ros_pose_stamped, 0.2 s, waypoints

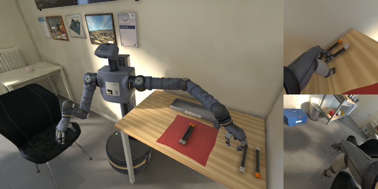R 500 -184 -6, 0 0 -100, 100 0 0, 96, tips 15 -12 123, 21 106 124, 4 106 125, -13 107 122, -28 104 102. L 363 848 61, 3 6 -100, -34 -94 -7, 28, tips 15 -25 125, 24 -68 125, 6 -68 126, -10 -40 66, -21 -39 59. Base. Camera 996 564 734, -80 -29 -52, -31 95 -6
right_pose: {position: {x: 0.4999, y: -0.1844, z: -0.0063}, orientation: {x: -0.707, y: -0.707, z: -0.002, w: 0.001}}
right_gripper: {position: 0.0960}
right_thumb: {thumb_x: 0.0150, thumb_y: -0.0121, thumb_z: 0.1231}
right_index: {index_x: 0.0211, index_y: 0.1057, index_z: 0.1242}
right_middle: {middle_x: 0.0040, middle_y: 0.1064, middle_z: 0.1253}
right_ring: {ring_x: -0.0125, ring_y: 0.1067, ring_z: 0.1216}
right_little: {little_x: -0.0282, little_y: 0.1044, little_z: 0.1022}
left_pose: {position: {x: 0.3629, y: 0.8481, z: 0.0612}, orientation: {x: -0.985, y: 0.172, z: -0.009, w: 0.033}}
left_gripper: {position: 0.0281}
left_thumb: {thumb_x: 0.0146, thumb_y: -0.0252, thumb_z: 0.1245}
left_index: {index_x: 0.0236, index_y: -0.0685, index_z: 0.1251}
left_middle: {middle_x: 0.0063, middle_y: -0.0682, middle_z: 0.1256}
left_ring: {ring_x: -0.0102, ring_y: -0.0404, ring_z: 0.0658}
left_little: {little_x: -0.0212, little_y: -0.0389, little_z: 0.0594}
base: {forward: 0.0000, left: 0.0000, turn_left: 0.000}

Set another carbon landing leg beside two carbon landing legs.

right_pose: {position: {x: 0.5005, y: -0.1848, z: -0.0057}, orientation: {x: -0.707, y: -0.707, z: -0.002, w: 0.001}}
right_thumb: {thumb_x: 0.0149, thumb_y: -0.0120, thumb_z: 0.1231}
right_index: {index_x: 0.0211, index_y: 0.1056, index_z: 0.1243}
right_middle: {middle_x: 0.0039, middle_y: 0.1063, middle_z: 0.1253}
right_ring: {ring_x: -0.0126, ring_y: 0.1067, ring_z: 0.1216}
right_little: {little_x: -0.0282, little_y: 0.1043, little_z: 0.1022}
left_pose: {position: {x: 0.3805, y: 0.9042, z: 0.0612}, orientation: {x: -0.980, y: 0.171, z: -0.017, w: 0.103}}
left_gripper: {position: 0.0283}
left_thumb: {thumb_x: 0.0147, thumb_y: -0.0250, thumb_z: 0.1245}
left_index: {index_x: 0.0232, index_y: -0.0687, index_z: 0.1261}
left_ring: {ring_x: -0.0103, ring_y: -0.0402, ring_z: 0.0658}
left_little: {little_x: -0.0216, little_y: -0.0389, little_z: 0.0597}
base: {forward: 0.0000, left: 0.0000, turn_left: -0.001}
